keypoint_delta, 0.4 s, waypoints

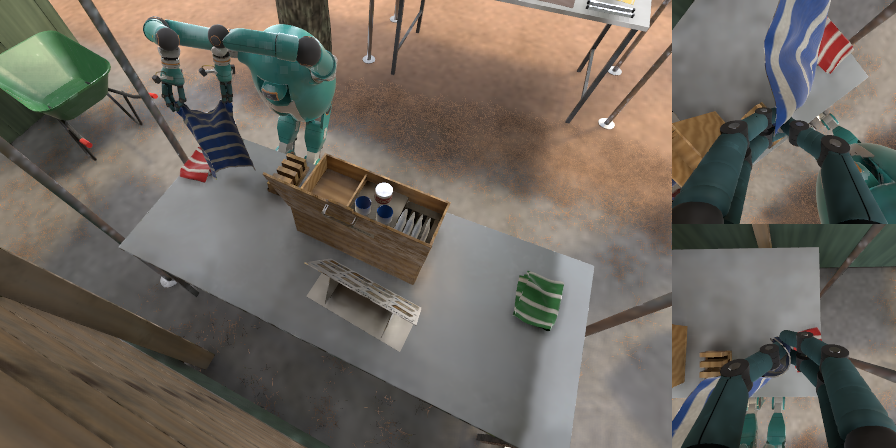R -640 922 1042, -19 90 -39, -92 -2 40, 0, tips 0 -2 146, 12 3 146, -12 4 148. L -456 929 1090, -17 97 -15, -35 8 93, 0, tips 0 3 144, 12 -3 146, -12 -3 147. Base. Camera 1382, -3 87 49, 100 3 0

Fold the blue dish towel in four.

R491502473499494487491494491t500529480i500477487m500475485 L472501519489497499503499496t500474482i500522487m500524486 B500500500
